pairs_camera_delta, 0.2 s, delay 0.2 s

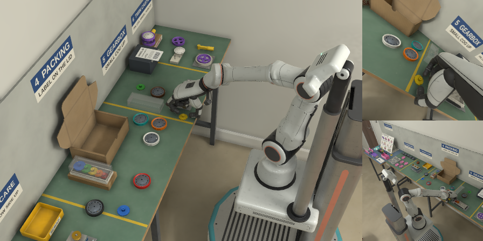R 13 -24 1938, -3 68 73, -94 -26 20, 24, tips 24 34 155, 24 96 156, 9 61 101, -14 58 89, -31 56 80. Base. Camera 1380, -1 -69 -72

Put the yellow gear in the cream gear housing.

position x=+1 y=-3 z=-3 rotation rx=+0.0 ry=-0.1 rz=+0.0 grip=+2 thumb thumb_x=-1 thumb_y=+0 thumb_z=+0 index index_x=+0 index_y=+0 index_z=+0 middle middle_x=-1 middle_y=+0 middle_z=+4 ring ring_x=+0 ring_y=+0 ring_z=+4 little little_x=+0 little_y=+0 little_z=+3 | base forward=+0 left=+0 turn_left=+0.0
